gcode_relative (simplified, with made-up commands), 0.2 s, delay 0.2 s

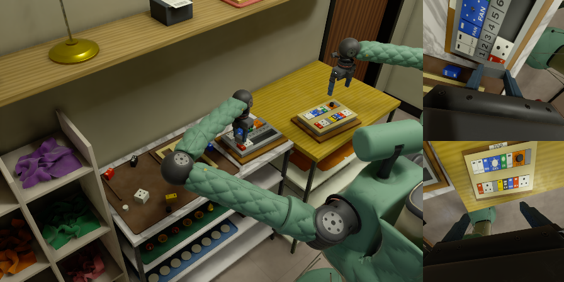R 539 -348 1105, 0 0 -100, 0 -100 0, 110. L 676 125 952, 0 0 -100, -98 -17 0, 44. Base. Camera -345 1019 2130, 61 -43 -67, -58 -81 0

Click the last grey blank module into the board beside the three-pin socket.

T2 G91 G1 X-1.3 Y-20.9 Z-6.3 A0.2 B0.2 C-2.3 S33.7
